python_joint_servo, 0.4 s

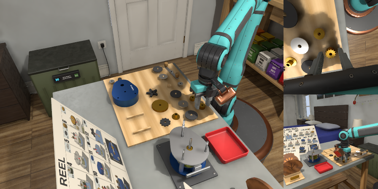R joints -34 -26 130 0 76 -56, 328 181 879, 0 0 -100, -100 0 0, 39. Camera 750 708 1510, -22 -71 -66, -94 33 -4
arm.servo_j([-0.593, -0.455, 2.275, 0.003, 1.322, -0.980])
arm.gripper.move(0.039)

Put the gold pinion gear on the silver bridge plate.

arm.servo_j([-0.593, -0.454, 2.285, 0.004, 1.310, -0.981])
